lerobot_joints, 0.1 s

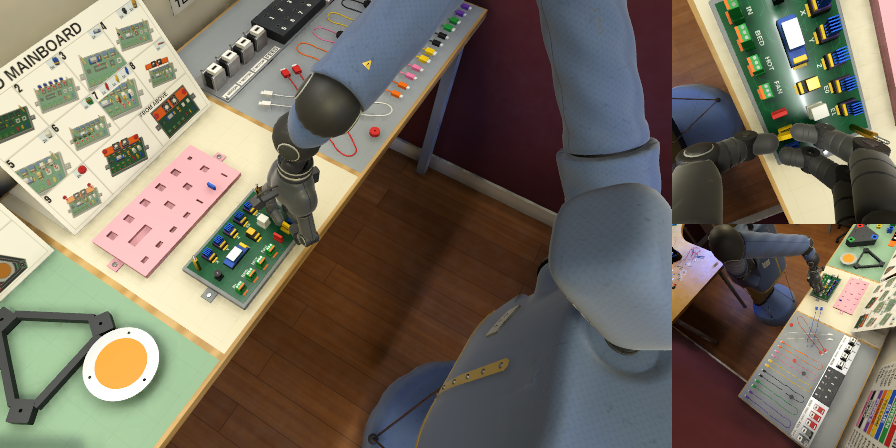R joints 143 21 -126 129 -47 25 -144, 576 -31 771, 8 5 -100, 93 -38 5, 6, tips 0 -18 158, 15 17 160, -15 5 158. Torso joints 321. Base. Camera 233 352 1618, 27 -44 -85, -83 -56 3
{"j1.pos": 142.9, "j2.pos": 21.2, "j3.pos": -126.4, "j4.pos": 128.9, "j5.pos": -47.2, "j6.pos": 24.7, "j7.pos": -144.4, "grip.pos": 4, "thumb_x.pos": 0.0, "thumb_y.pos": -17.6, "thumb_z.pos": 158.5, "index_x.pos": 15.2, "index_y.pos": 16.6, "index_z.pos": 160.3, "middle_x.pos": -15.2, "middle_y.pos": 4.8, "middle_z.pos": 158.4, "t1.pos": 320.5, "forward.pos": 0.0, "left.pos": 0.0, "turn_left.pos": 0.0}

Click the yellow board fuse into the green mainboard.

{"j1.pos": 142.8, "j2.pos": 21.2, "j3.pos": -126.4, "j4.pos": 129.0, "j5.pos": -47.2, "j6.pos": 24.6, "j7.pos": -144.4, "grip.pos": 0, "thumb_x.pos": 0.0, "thumb_y.pos": -14.9, "thumb_z.pos": 157.4, "index_x.pos": 15.2, "index_y.pos": 11.9, "index_z.pos": 158.4, "middle_x.pos": -15.2, "middle_y.pos": 4.7, "middle_z.pos": 158.4, "t1.pos": 320.5, "forward.pos": 0.0, "left.pos": 0.0, "turn_left.pos": 0.0}
